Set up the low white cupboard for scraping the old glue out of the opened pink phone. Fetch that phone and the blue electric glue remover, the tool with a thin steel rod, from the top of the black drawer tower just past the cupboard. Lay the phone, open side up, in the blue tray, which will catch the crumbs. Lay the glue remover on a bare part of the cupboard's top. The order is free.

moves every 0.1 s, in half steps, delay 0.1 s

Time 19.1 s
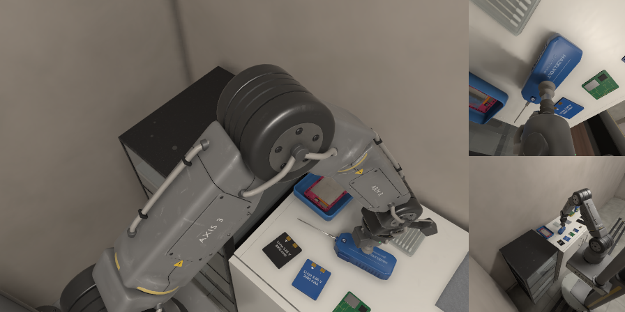C553 R559687330500600500518500402040e504570316

R473410486
R461418482
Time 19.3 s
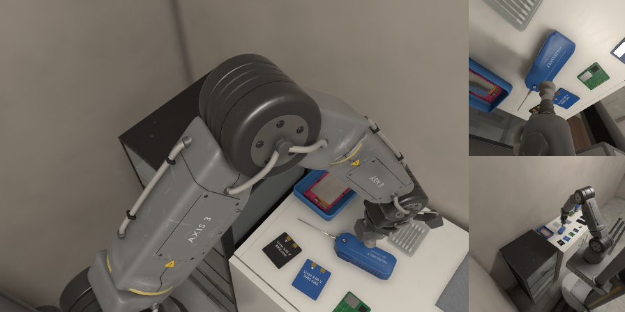C553 R558677329501600500518500402040e499565314

R458432481
R464450484
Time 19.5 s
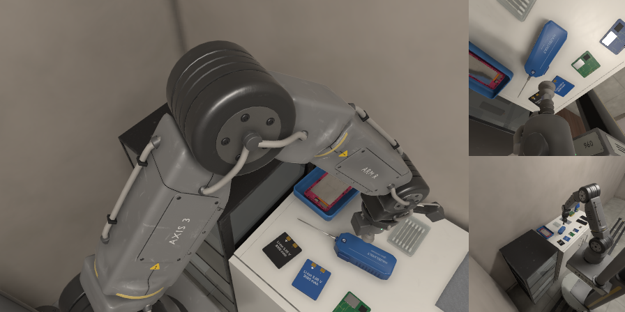C553 R552666327501600500518500402040e489556308

R477468489
R488484496
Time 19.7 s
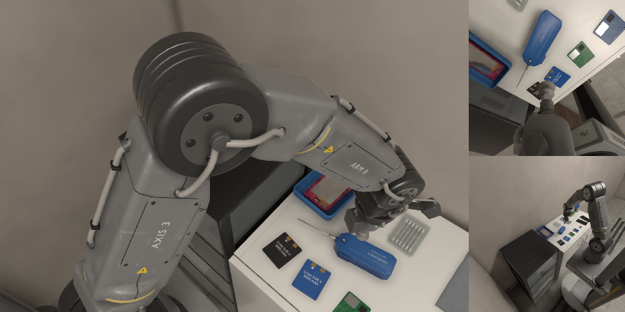C553 R549661325501600500518500402040e486553306

hold
R500500500
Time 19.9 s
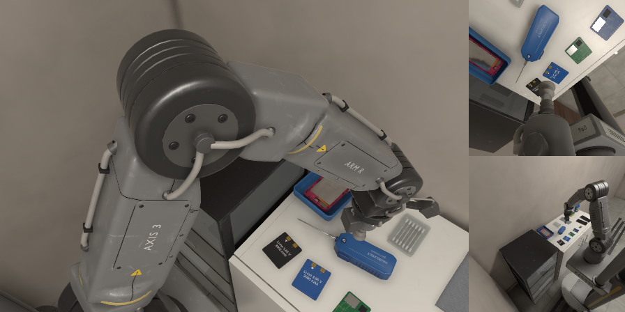C553 R548660325500600500518500402040e485553306

hold
hold
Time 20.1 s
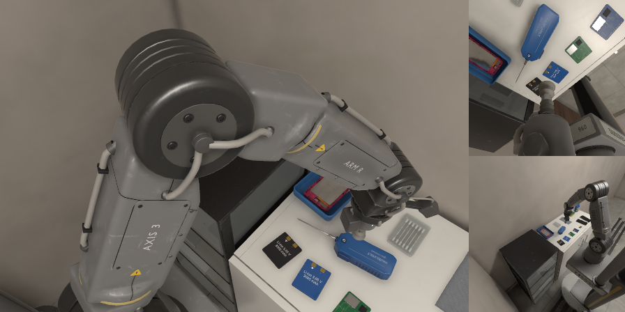C553 R548660325500600500518500402040e485553306

hold
hold
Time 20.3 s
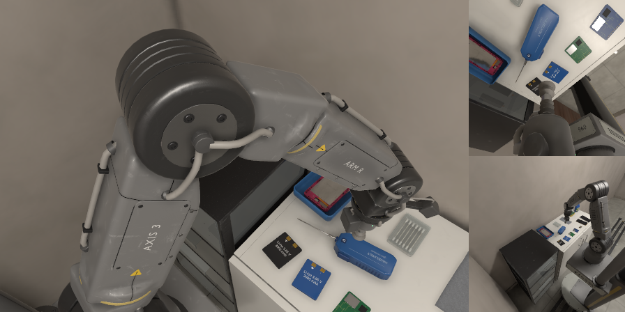C553 R548660325500600500518500402040e485553306

hold
hold
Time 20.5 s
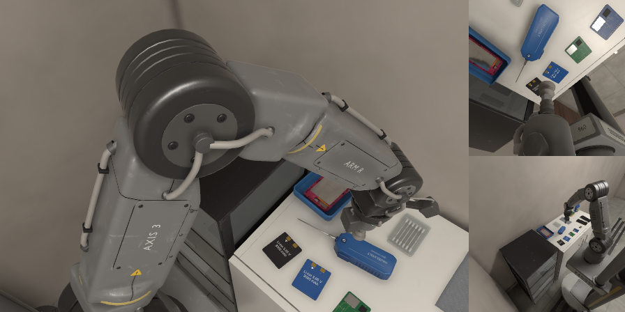C553 R548660325500600500518500402040e485553306

hold
hold
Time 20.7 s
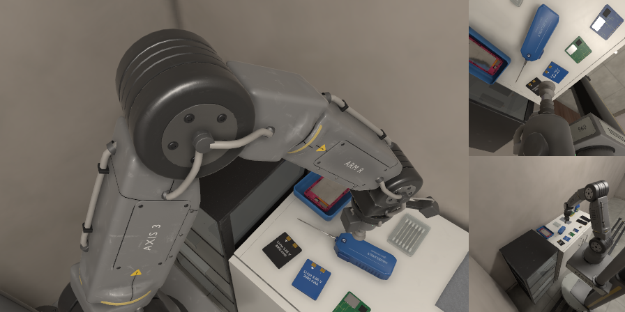C553 R548660325500600500518500402040e485553306

done
